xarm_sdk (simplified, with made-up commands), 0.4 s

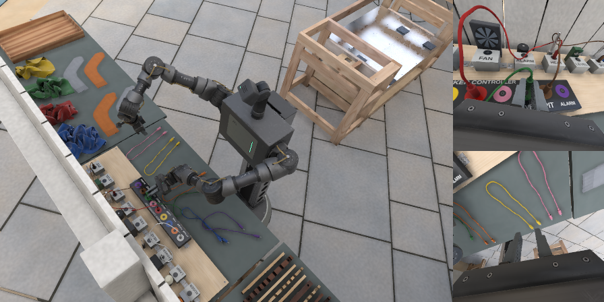R 465 -430 243, -33 6 -94, -17 -98 0, 27. L 622 -159 86, 87 -19 -45, -22 -98 0, 13. Base. Camera 923 640 1745, -41 -38 -83, -77 63 9
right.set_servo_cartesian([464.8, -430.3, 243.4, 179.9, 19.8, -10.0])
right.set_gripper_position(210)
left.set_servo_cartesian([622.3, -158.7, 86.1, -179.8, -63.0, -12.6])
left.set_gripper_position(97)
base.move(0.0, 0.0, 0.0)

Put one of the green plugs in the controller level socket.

right.set_servo_cartesian([464.6, -429.9, 243.7, 179.9, 19.8, -10.0])
left.set_servo_cartesian([621.6, -157.9, 75.4, -179.9, -63.0, -12.6])
left.set_gripper_position(1)
